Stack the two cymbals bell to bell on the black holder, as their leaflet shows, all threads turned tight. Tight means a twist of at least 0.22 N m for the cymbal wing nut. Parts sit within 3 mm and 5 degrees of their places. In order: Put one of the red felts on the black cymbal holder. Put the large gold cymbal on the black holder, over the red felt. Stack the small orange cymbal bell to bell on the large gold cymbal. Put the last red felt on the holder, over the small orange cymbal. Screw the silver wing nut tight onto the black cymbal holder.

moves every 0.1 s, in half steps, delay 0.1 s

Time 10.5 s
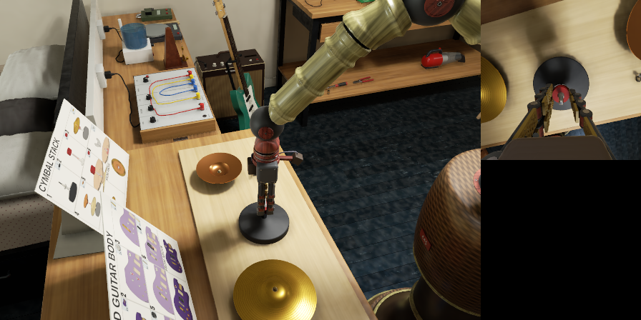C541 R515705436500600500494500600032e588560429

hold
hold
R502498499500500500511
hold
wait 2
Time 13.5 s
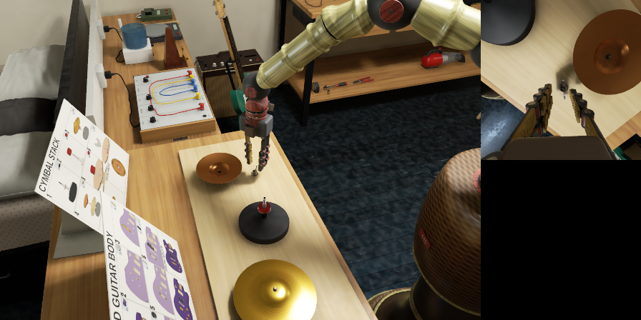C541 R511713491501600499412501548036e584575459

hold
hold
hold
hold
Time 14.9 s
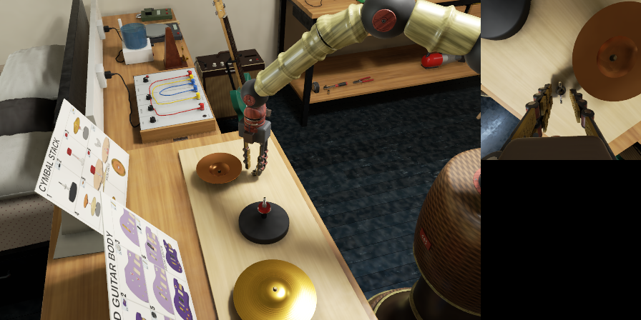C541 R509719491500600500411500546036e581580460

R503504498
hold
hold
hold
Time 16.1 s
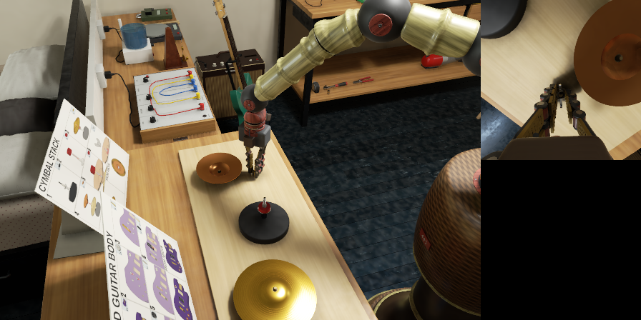C541 R509722491500600500411500546014e581582460

hold
hold
hold
hold
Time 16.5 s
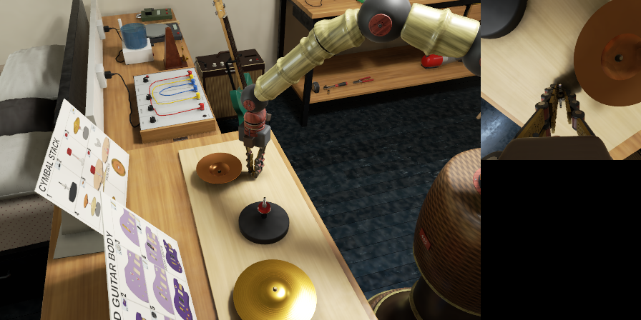C541 R509722491500600500411500546013e581582460

hold
hold
R503494498
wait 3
R507496484
R511496472501498502500
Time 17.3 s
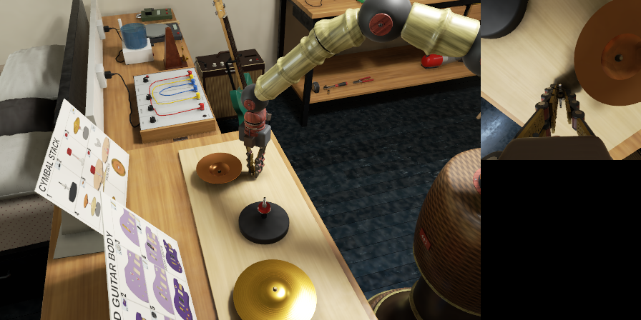C541 R510722491500600500411500546013e581582460

R512496474
R507494489
hold
hold
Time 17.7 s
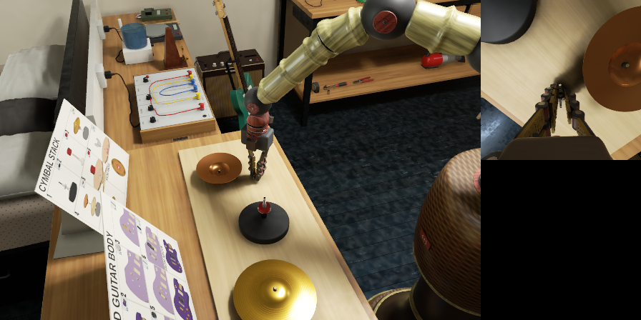C541 R511722487499600500411499545013e581579458

hold
hold
R502494496500500500513
hold
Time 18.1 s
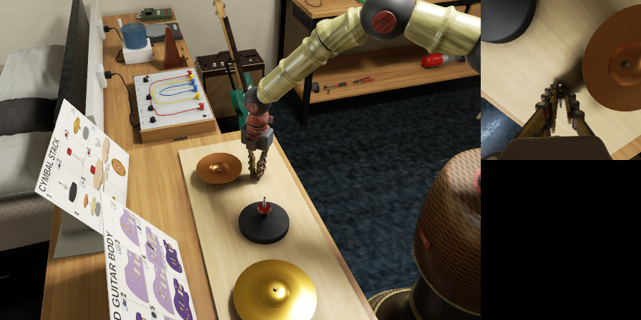C541 R511722488500600500411500546013e581580458

R502496499
hold
hold
hold
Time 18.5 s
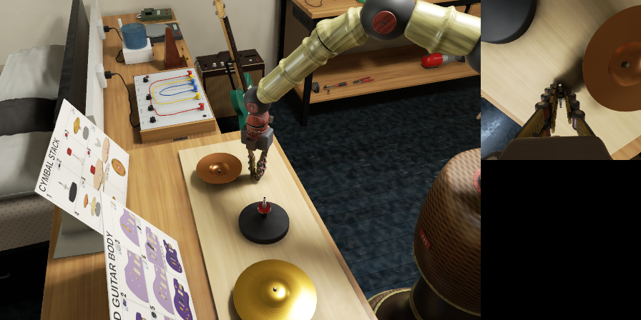C541 R511722488500600500411500545016e581580458

hold
hold
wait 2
R506468494501500502537
R511444484503500505500
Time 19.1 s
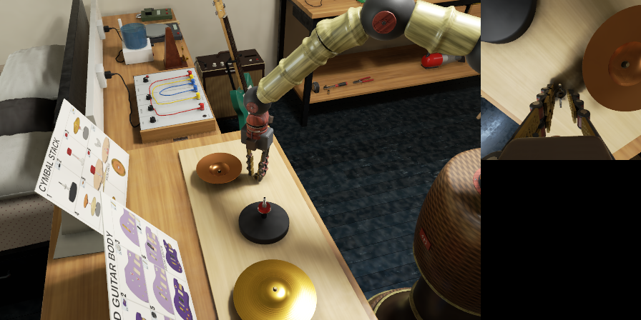C541 R511722488500600500411500546026e581580458

R526438454509494518500
R546460421512490528500
R556474396516484537500
R556482387516482542500
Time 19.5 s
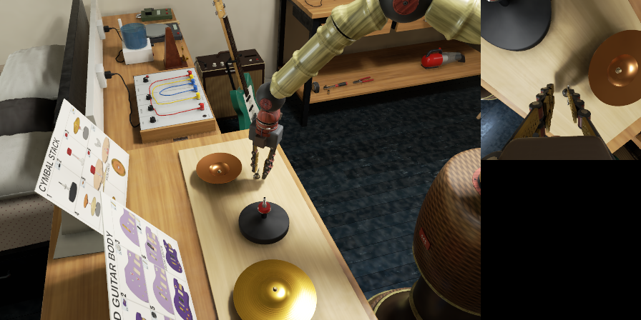C541 R516713480489599505410488542030e590566451

R545488405513484537500
R528494439507490524500
R513496464503494517500
R511498468503494512500
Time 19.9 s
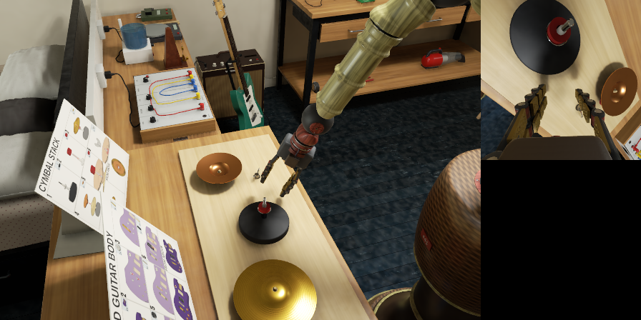C541 R525710461464593511413462531063e600556440

R516496465504494511500
R516492465506494513500
R517494466504494514500
R515496467503494512500
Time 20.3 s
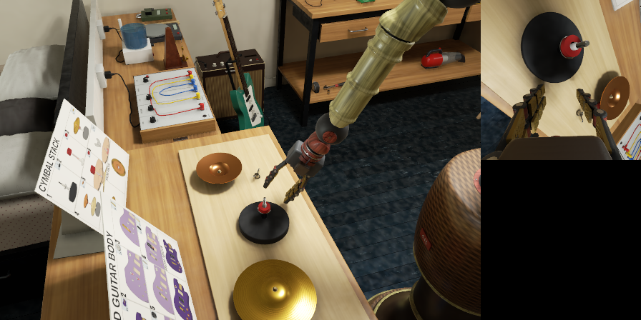C541 R527710455455589512415454526063e603555436

R513496471502494511500
R510496478501496509500
R509498476501496509500
R509498476501494509500
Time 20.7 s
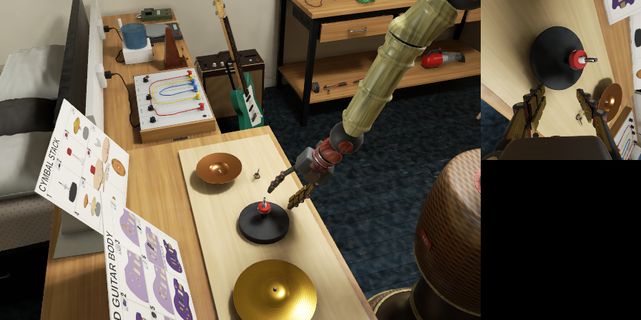C541 R530710449448585512418447522063e605555433

R509498480501496509500
R510496485502496508500
R511498484502496508500
R511498479503496510500
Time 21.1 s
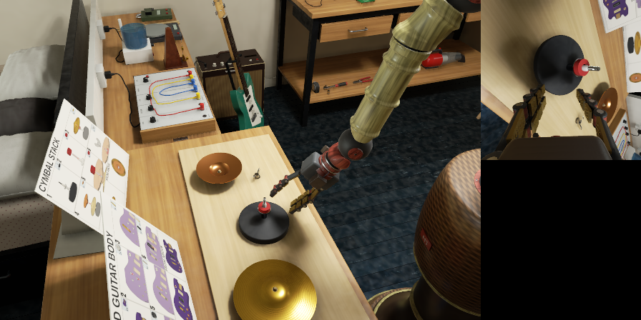C541 R531710445443581511421442519063e606556432

R510496478502496511500
R510496478501496509500
R509496480501496509500
R512496477502494511500
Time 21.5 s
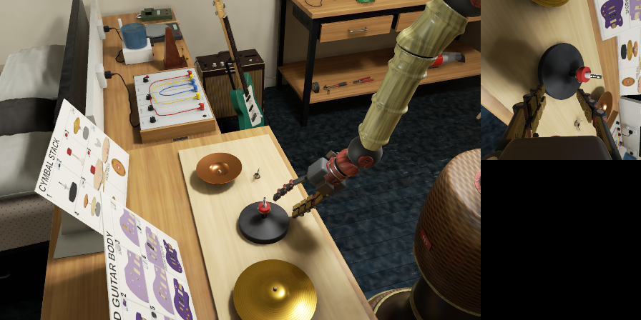C541 R533710441437577511425436516063e606557429

R524500443503488524500
R537500403506480541500
R549502377506476552500
R548498371505478555500
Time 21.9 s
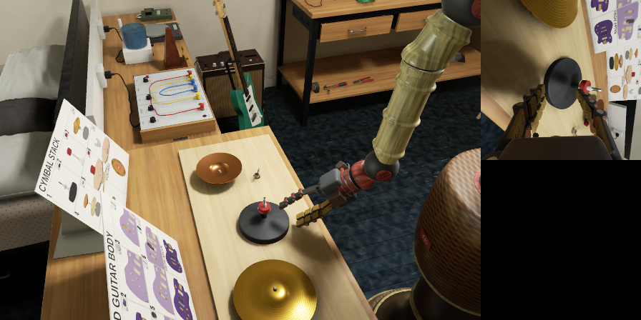C541 R537710430425566507435425509063e605562424

R546500379502480553500
R543500390499482549500
R541502398498480548500
R541502401497478546500
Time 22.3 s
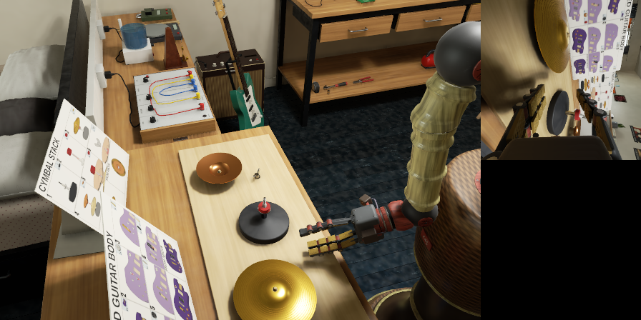C541 R546710406407536497464407500063e601582407

R537504403496476544500
R522508417497480537500
R507512438496484528500
R499510463498490515500
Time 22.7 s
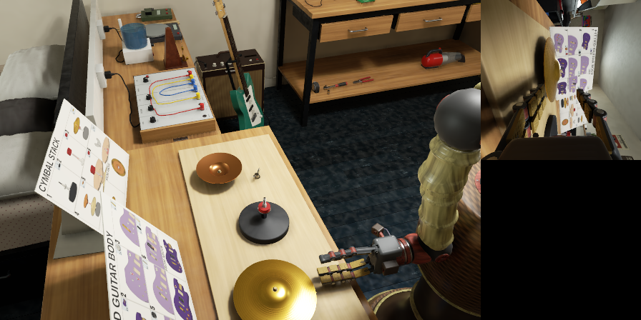C541 R552712387402507483493400498063e603605391

hold
hold
Re540494523
hold
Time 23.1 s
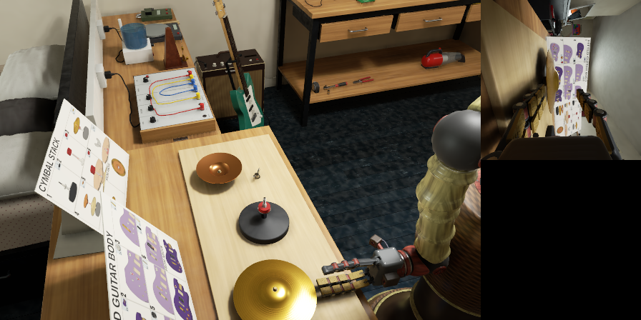C541 R552713382402500479500400499063e603611389

R501496502498500501500
Re521496508
Re517496509
hold
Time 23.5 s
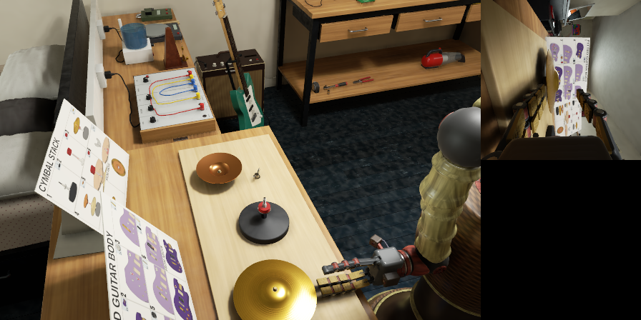C541 R552714382402500479500400500063e606611391

hold
hold
hold
hold
R502498503
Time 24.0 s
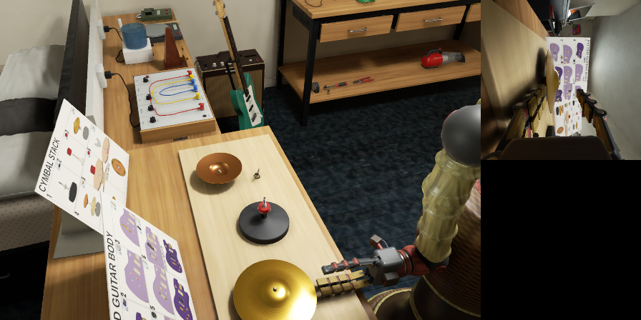C541 R552713382402500479500400500063e608611391

hold
R502498503
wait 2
R488498500e482500501
R473500498500498500500e469502502
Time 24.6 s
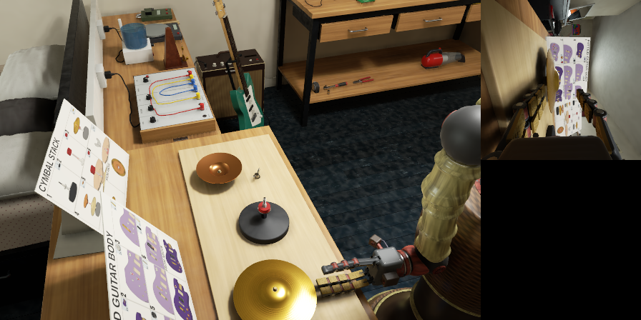C541 R552714382402500479500400500063e607611392

R460500496e462500502
R459498494e471498501
R463496492
R467496492
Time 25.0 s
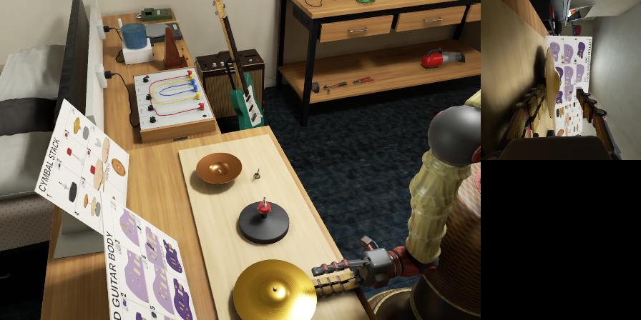C541 R545714381402500478500400500063e601611392

R479496496
hold
hold
R502496503
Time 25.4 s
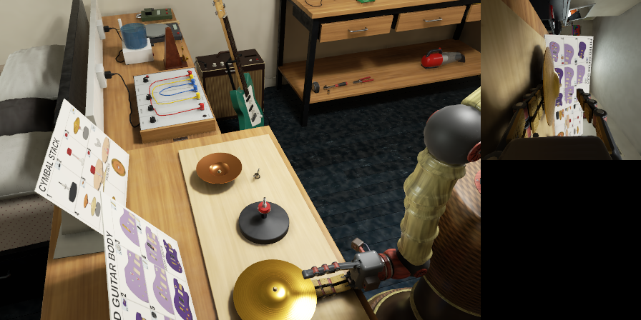C541 R540714380402500478500400500063e600611392

hold
R501496502500500500460
R501496502500500500460
R501496502500500500460
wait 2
R504496502498500501460
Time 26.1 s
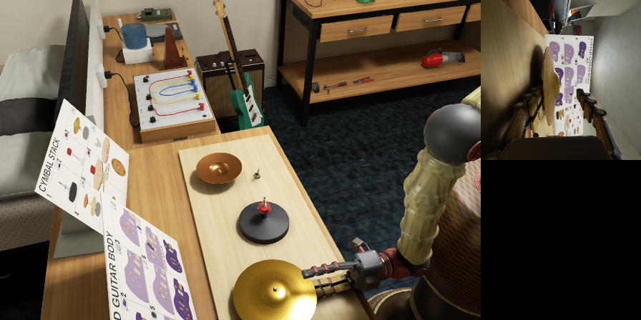C541 R540714380402500478500400499062e600610393

R503496501498500501460
R501498502500500500460
R501496502500500500461
hold
